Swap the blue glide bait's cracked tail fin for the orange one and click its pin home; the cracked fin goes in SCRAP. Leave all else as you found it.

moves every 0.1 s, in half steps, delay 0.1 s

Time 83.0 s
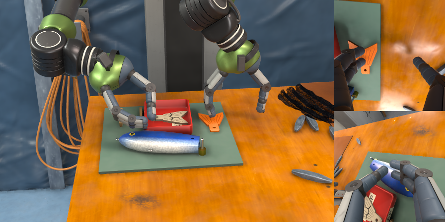C528 R487612453560556443420539454003t500489645i512509647m488510647e449547553 L535623482500600500600500504089t500554645i512448646m488447647e554552558

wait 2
L496498498t500506500i500495500m500495500
L489498495
L482498488t500504500i500496500
L478498484
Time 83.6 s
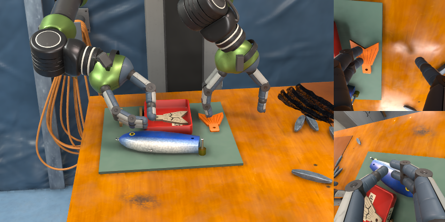C528 R487612453560556443420539454003t500489645i512509647m488510647e449547553 L534623481500600500600500504098t500558645i512443646m488443647e553552557

L476498483
L476500485
L480504488
L487508495
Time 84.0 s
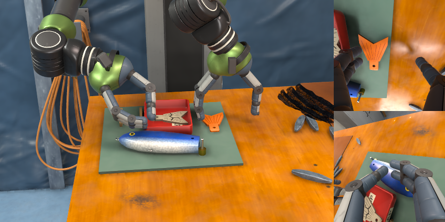C528 R487612453560556443420539454003t500489645i512509647m488510647e449547553 L529623478500600500600500504099t500559645i512443646m488442646e551551553

L494512499
L498512500
L502512502
L506508501
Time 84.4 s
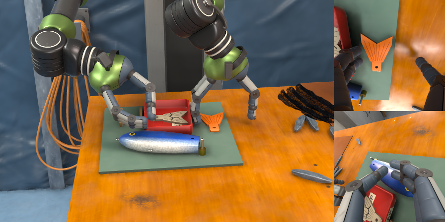C528 R487612453560556443420539454003t500489645i512509647m488510647e449547553 L528625477500600500600500504099t500559645i512443646m488442646e549550551

L510504503
L517500504
L519498504
L519496504
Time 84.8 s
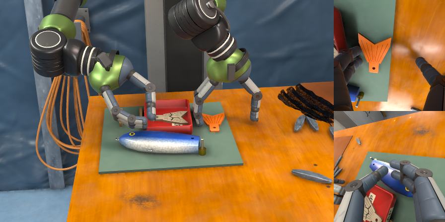C528 R487612453560556443420539454003t500489645i512509647m488510647e449547553 L530626477500600500600500504099t500559645i512442646m488442646e550550552

L514492502
L510488501
L504486502
L500486502
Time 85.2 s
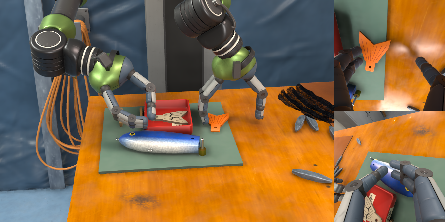C528 R487612453560556443420539454003t500489645i512509647m488510647e449547553 L532625477500600500600500504099t500559645i512442646m488442646e551551553

L500490502
L500494502
hold
hold
Rt500496500i500504500m500504500 L500492500
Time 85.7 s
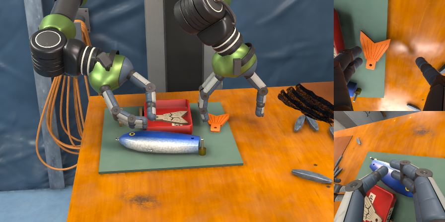C528 R487612453560556443420539454003t500489645i512509647m488510647e449547553 L532623477500600500600500504099t500559645i512442646m488442646e551551553

Rt500488500i500512500m500511500 L498486496
Rt500489500 L493480479496504502500
Rm500508500 L487478459494508503500
L480478434489514507500
